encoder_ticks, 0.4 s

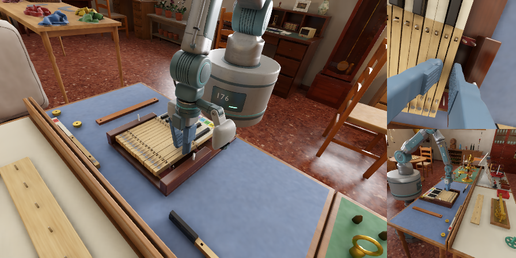R joints 6 44 116 5 19 8, 507 -39 783, 1 3 -100, 32 95 3, 16. Torso joints 183. Base. Camera 920 119 1196, -76 -25 -60, -39 92 10
2111,2550,3373,2106,2262,2141,16,183,0,0,2048

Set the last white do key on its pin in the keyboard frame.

2155,2534,3347,2099,2305,2105,16,183,0,0,2048
